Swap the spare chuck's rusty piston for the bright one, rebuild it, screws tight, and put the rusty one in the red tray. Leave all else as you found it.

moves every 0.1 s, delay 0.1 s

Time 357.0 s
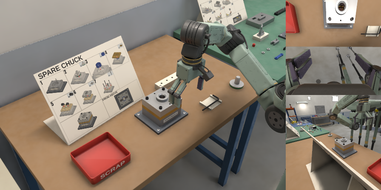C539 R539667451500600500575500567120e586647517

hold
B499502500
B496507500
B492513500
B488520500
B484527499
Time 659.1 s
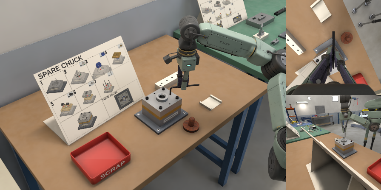C539 R538680485500600501521501402004e622653478

R478500507500468501500
R479500506500469501500
R478501506500468500500e480496497
R477500506501467500500e480493495
R478499506501468501500
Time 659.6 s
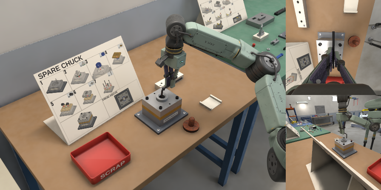C539 R526680489499600500573500431004e609655479

R479500506501469501500
R477500507500467500500
R477500506500467500500
R478500506501468501500
R478500506501468501500
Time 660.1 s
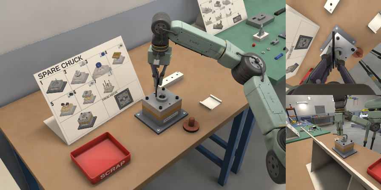C539 R514680492499600499599501485004e595656477

R478500506501468500500
R478500506501468500500
R478501506500468501500
R480502506500470501500
R485508504501479500500
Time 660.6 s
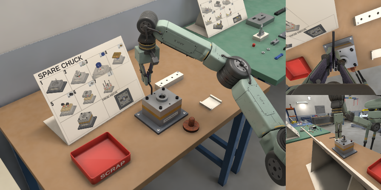C539 R502680495499600498590502544004e581657473

R492512502501489500500
R498509501
R500503500500499501500
hold
hold
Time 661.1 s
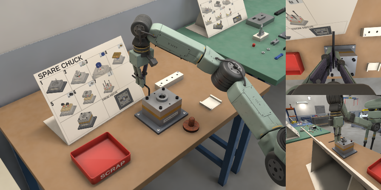C539 R498684497499600499579502562004e577659472

hold
R499500499
R496500497500500499500
R495500497
R495500497
R497501498
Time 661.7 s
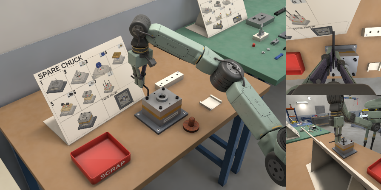C539 R497684496499600499579501562004e576659471

R499502499
R500503500
R500503500
R500503500
R500503500
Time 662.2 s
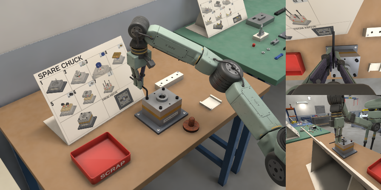C539 R496685495499600499579501562004e575660471

R500503500
R500502500
R500501500
hold
hold
R503500501501507500500
